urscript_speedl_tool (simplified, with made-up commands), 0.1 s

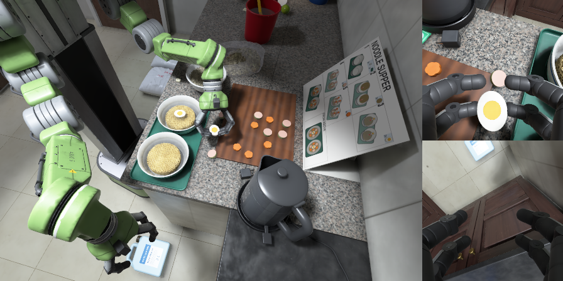R -179 574 47, 12 99 -12, 68 0 73, 59, tips 18 -38 147, 18 37 147, -18 37 147, -18 -37 147. L 21 607 385, 6 77 -64, -100 0 -10, 19, tips 18 20 129, 18 -15 129, -18 -22 131, -18 22 130. Base. Camera 1488, 1 86 52, 100 -1 0

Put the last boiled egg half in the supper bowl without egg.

right: speedl(in_tool([0.000, 0.000, 0.000, 0.00, 0.00, 0.00]), a=5)
right: rq_move(134)
right: set_thumb([0.000, 0.000, 0.000])
right: set_index([0.000, 0.000, 0.000])
right: set_middle([0.000, 0.000, 0.000])
right: set_ring([0.000, 0.000, 0.000])
left: speedl(in_tool([0.035, 0.124, 0.013, 0.40, 0.02, -0.53]), a=5)
left: rq_move(217)
left: set_thumb([0.000, 0.000, 0.000])
left: set_index([0.000, 0.000, 0.000])
left: set_middle([0.000, 0.000, 0.000])
left: set_ring([0.000, 0.000, 0.000])
set_base([0.000, 0.000, 0.00])
